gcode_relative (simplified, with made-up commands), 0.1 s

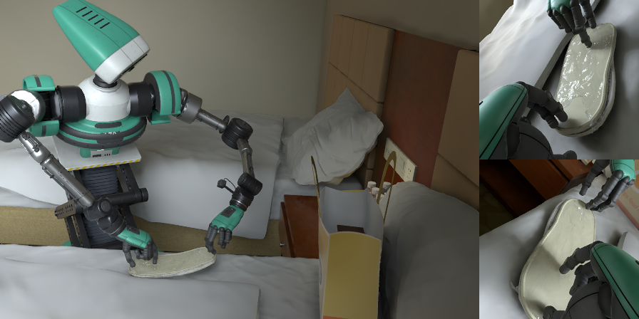R 498 -14 28, 1 4 -100, 27 96 4, 25, tips 15 27 124, 15 91 125, 6 43 74, -10 40 66, -21 39 59. L 553 220 52, 3 -10 -99, -34 93 -11, 36, tips 15 -21 124, 24 -73 125, 6 -73 125, -10 -40 66, -21 -39 60. Camera 1709 -420 819, -81 49 -34, 50 86 5

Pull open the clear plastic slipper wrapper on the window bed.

T1 G91 G1 X-0.3 Y-1.2 Z-0.1 A0.0 B0.0 C0.0 S23.0
T1 M100 (thumb) -0.2 1.5 -0.1
T2 G91 G1 X0.0 Y0.0 Z0.0 A0.0 B0.0 C0.0 S35.9
